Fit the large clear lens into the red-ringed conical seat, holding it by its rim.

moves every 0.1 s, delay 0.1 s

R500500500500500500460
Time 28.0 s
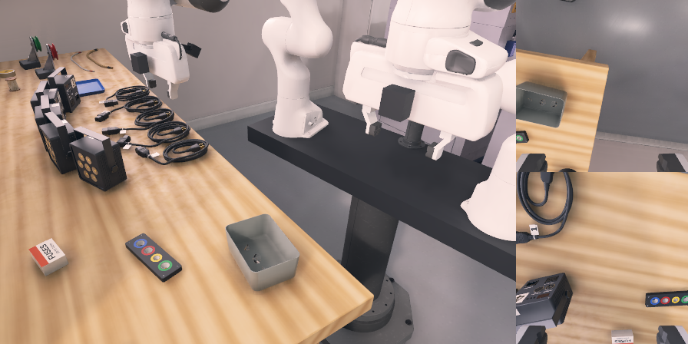C533 R446574451500600500568500426080e516491543 L553562366500600500568500426080e651487432

R503502497500502500460
R507506491500505500460
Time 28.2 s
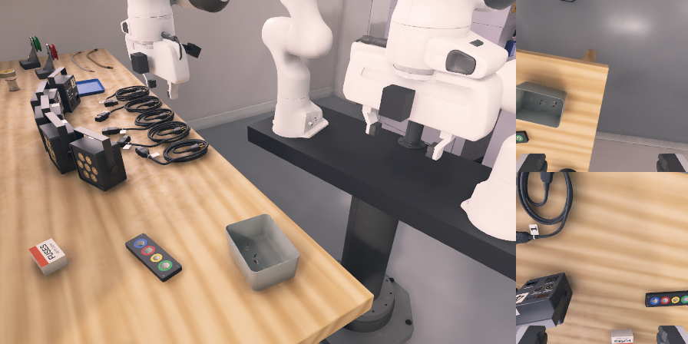C533 R446574450500600500568500427080e516491543 L553562366500600500568500426080e651487432

R512510484500509500500
R516513479500513500460
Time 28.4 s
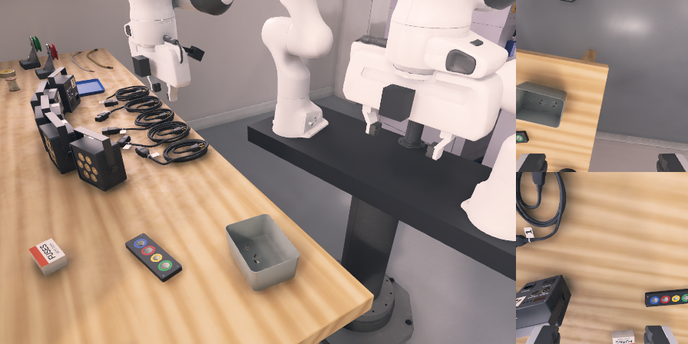C533 R449575448500600500563500423050e516491542 L553562366500600500568500426080e651487432

R521515475500515500475
R523516472500516500500
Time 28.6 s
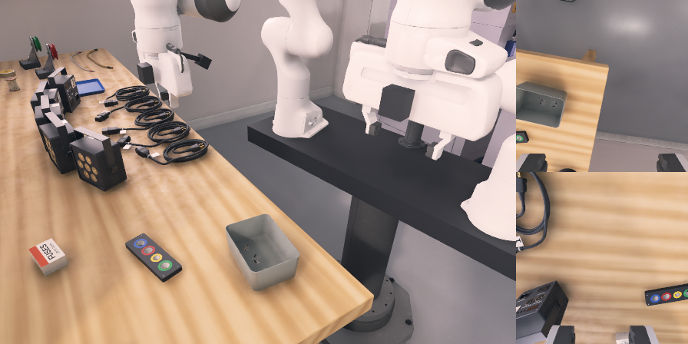C533 R453578443500600500554500416027e515492540 L553562367500600500568500426080e651487432

R523516471500516500500
R523516471500516500500
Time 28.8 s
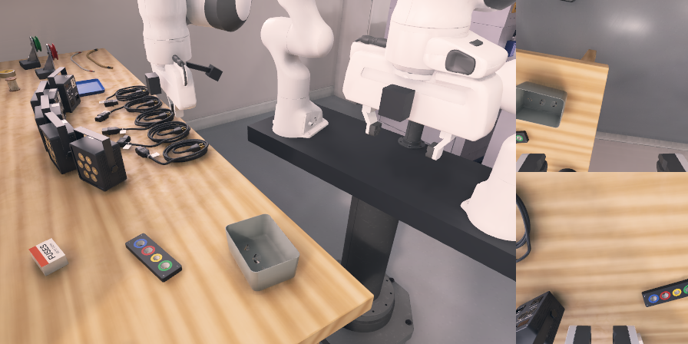C533 R458582436500600500543500410015e514493537 L553562367500600500568500426080e651487432

R524516471500516500500
R524515471499516500500
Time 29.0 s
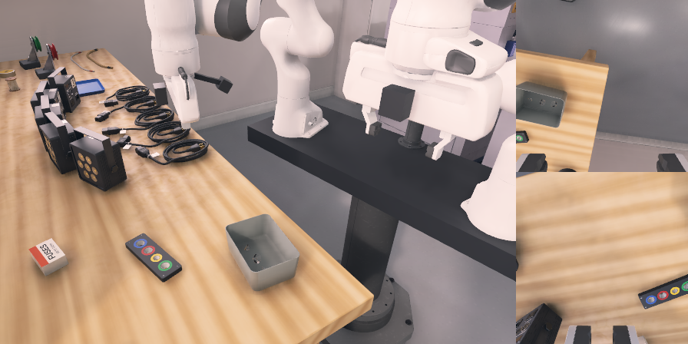C533 R463586430500600501530501405015e513495533 L553562367500600500568500426080e651487432

R524515471499517500500
R523516471500517500500
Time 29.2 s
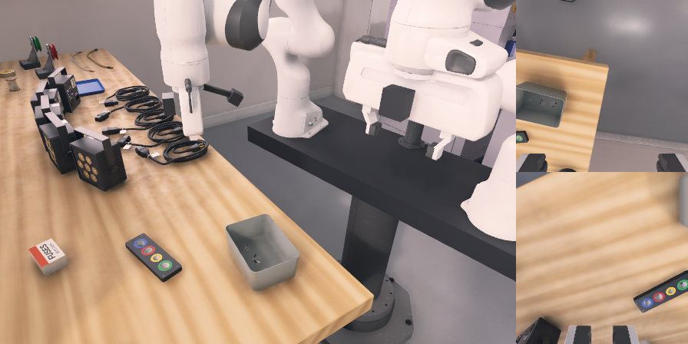C533 R468589423500600500518500402015e512497528 L553562367500600500568500426080e651487432

R523515470500516500500
R524515471499516500500
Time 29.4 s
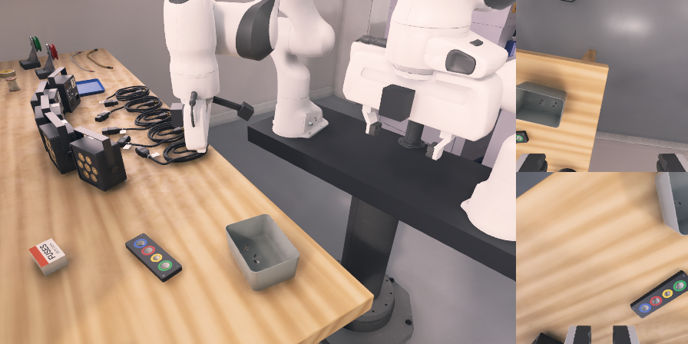C533 R473592417500600501504501400015e512499524 L553562366500600500568500426080e651487432

R524515471499516500500
R524515471500516500500
